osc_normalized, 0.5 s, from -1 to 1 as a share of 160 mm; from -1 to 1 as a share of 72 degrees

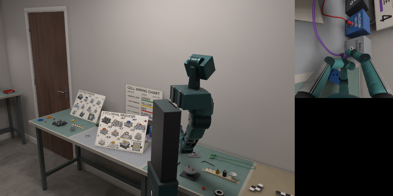R 91 635 936, 4 81 -59, 88 25 41, 16, tips 0 22 125, 12 7 155, -11 7 155. Base. Camera -499 -1085 1805, 24 93 -28, 97 -24 3

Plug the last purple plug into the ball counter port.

[0.075, 0.018, -0.010, 0.007, 0.002, -0.019, 0.98, 0.000, 0.000, 0.000, 0.000, 0.000, 0.000, 0.000, 0.000, 0.000, 0.000, 0.000, 0.000]
